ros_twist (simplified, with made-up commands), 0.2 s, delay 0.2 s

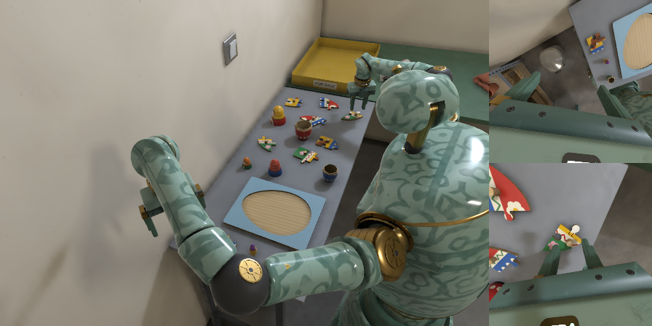R 457 -620 54, 0 -1 -100, -79 -62 1, 42. L 520 398 310, 1 -1 -100, -48 -88 1, 110. Base. Camera 69 669 939, 47 -56 -68, -81 -59 -8

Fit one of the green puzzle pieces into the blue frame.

right_twist: {linear: {x: 0.003, y: 0.010, z: -0.038}, angular: {x: 0.00, y: 0.00, z: 0.00}}
right_gripper: {position: 0.042}
left_twist: {linear: {x: 0.000, y: 0.000, z: 0.000}, angular: {x: 0.00, y: 0.00, z: 0.00}}
left_gripper: {position: 0.110}
cmd_vel: {linear: {x: 0.000, y: 0.000}, angular: {z: 0.00}}
